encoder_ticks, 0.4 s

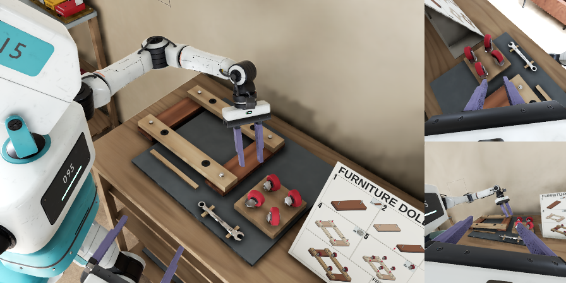R joints 11 57 -8 133 -55 47 -33, 353 -68 255, 15 99 -7, 94 -16 -29, 128. L joints 82 68 -74 92 -76 77 -38, 521 318 125, 22 -40 -89, -87 -49 0, 46. Torso joints 297. Base. Camera 585 -517 1076, -15 67 -73, 98 22 1
2171,2693,1955,3559,1421,2580,1673,128,2986,2819,1205,3094,1183,2928,1618,46,297,0,0,2048

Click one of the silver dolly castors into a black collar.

2172,2693,1955,3559,1421,2580,1673,128,2912,2844,1243,3026,1283,2790,1526,46,297,0,0,2048
